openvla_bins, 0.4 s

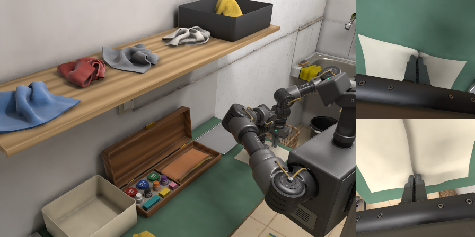R 518 142 1792, 0 85 52, -75 -34 56, 3. L 379 221 1660, 0 85 52, -75 -34 56, 3. Base. Camera 1060, 0 -86 -52

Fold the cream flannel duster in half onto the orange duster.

128 112 120 128 128 128 6 129 113 119 128 127 129 13 128 128 128
